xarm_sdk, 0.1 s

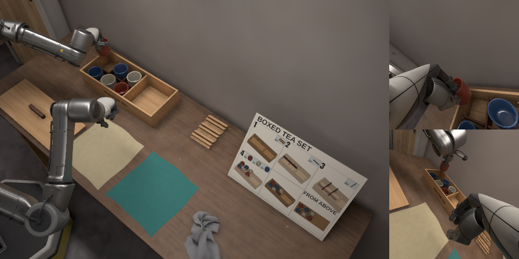R 600 -371 222, 0 0 -100, 82 58 0, 21, tips 16 32 134, 25 69 135, 7 69 135, -11 43 71. L 813 23 180, 12 16 -98, -59 -78 -20, 1, tips 17 -42 134, 26 -58 136, 7 -60 135, -11 -46 60. Base. Camera 342 -1182 1300, 36 43 -83, 75 -66 -2
right.set_servo_cartesian([599.6, -370.5, 222.2, -179.8, -0.1, 125.1])
right.set_gripper_position(169)
right.move_thumb(15.6, 32.3, 133.9)
right.move_index(25.5, 69.3, 135.3)
right.move_middle(7.2, 68.8, 134.8)
right.move_ring(-10.6, 43.3, 71.2)
left.set_servo_cartesian([812.5, 23.4, 180.0, -168.3, 0.1, -37.3])
left.set_gripper_position(8)
left.move_thumb(17.1, -42.0, 134.0)
left.move_index(25.9, -57.9, 135.6)
left.move_middle(7.0, -60.4, 135.2)
left.move_ring(-10.8, -46.3, 60.1)
base.move(0.0, 0.0, 0.0)

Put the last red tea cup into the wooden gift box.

right.set_servo_cartesian([599.6, -370.1, 222.3, -179.8, -0.1, 125.1])
right.move_thumb(15.7, 31.8, 134.0)
right.move_index(25.5, 69.1, 135.3)
right.move_ring(-10.6, 43.3, 71.3)
left.set_servo_cartesian([816.3, 13.6, 162.0, -167.8, 0.1, -36.3])
left.set_gripper_position(0)
left.move_thumb(18.1, -60.9, 126.0)
left.move_index(22.9, -46.0, 130.6)
left.move_middle(5.7, -50.7, 130.1)
left.move_ring(-10.7, -46.3, 60.0)
